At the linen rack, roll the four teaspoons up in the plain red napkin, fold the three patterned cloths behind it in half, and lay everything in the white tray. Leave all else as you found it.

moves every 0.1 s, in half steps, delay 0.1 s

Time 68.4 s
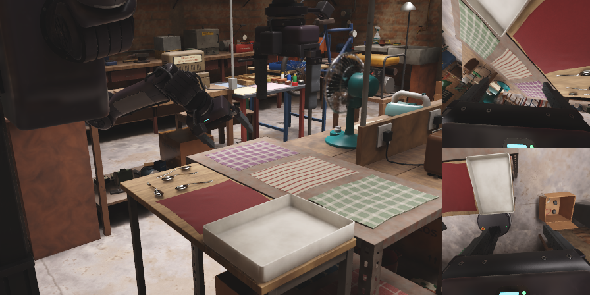C518 R525535430500600500559500420110e477449373 L502577518549574546413547518110e407561543

L475554566416386476500
L462562576425384480500
L447572582437386485500
L433576582449392490500
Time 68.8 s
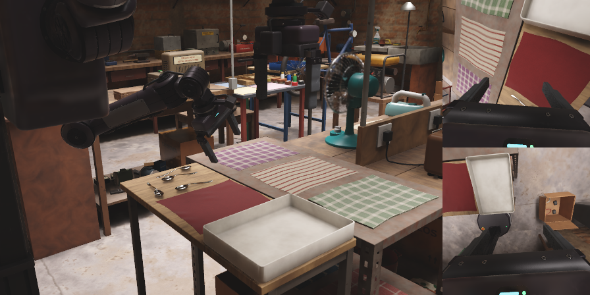C518 R525535430500600500559500420110e477449373 L497589532533591526453540421110e395570529

L423574576458400494500
L420568567466410496500
L423560556475424500500
L432548542482440501500
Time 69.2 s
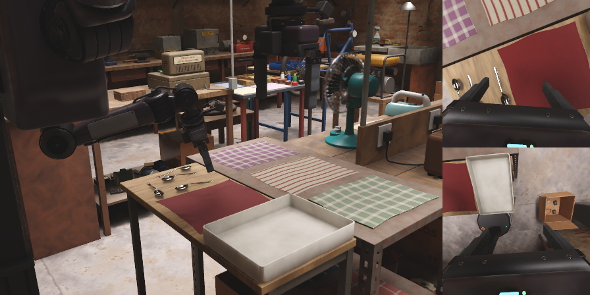C518 R525535430500600500559500420110e477449373 L481606548522596515528508404110e383574518

L449534528489460501500
L470518516496478502500
L488506507
L496500500500500500500
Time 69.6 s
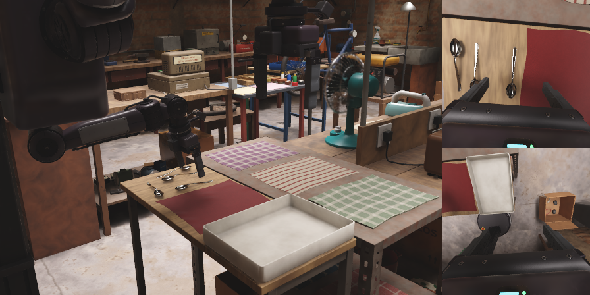C518 R525535430500600500559500420110e477449373 L470614555517598512559500419110e378574514

hold
L497498499500500500500
hold
R496498502
R497500504502496499500
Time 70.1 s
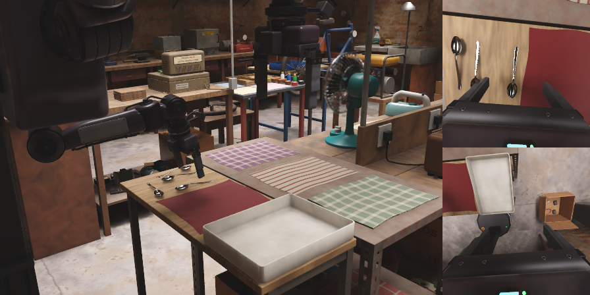C518 R525535430500600500559500420110e477449373 L469614555517598512559500419110e378574514

R500504504502490499500 L498500501
R501506506501486497500
R502508508503484496500e513512495
R504512511505478497500e515520490
